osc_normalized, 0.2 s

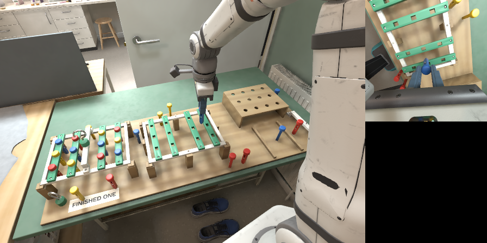R 519 -73 197, 1 -1 -100, 90 -43 1, 21. Base. Camera 104 221 632, 63 -33 -70, -49 -87 -3

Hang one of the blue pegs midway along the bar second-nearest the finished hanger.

[0.087, 0.336, -0.009, -0.005, -0.001, -0.395, 0.70, 0.000, 0.000, 0.000]
